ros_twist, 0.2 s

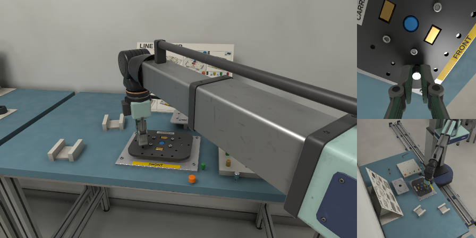R 574 -586 908, 0 0 -100, -47 88 0, 11. Base. Camera 385 -22 1279, 12 -88 -46, -99 -14 0

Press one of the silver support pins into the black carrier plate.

twist: {linear: {x: -0.003, y: 0.004, z: -0.042}, angular: {x: 0.00, y: 0.00, z: 0.00}}
gripper: {position: 0.000}
cmd_vel: {linear: {x: 0.000, y: 0.000}, angular: {z: 0.00}}
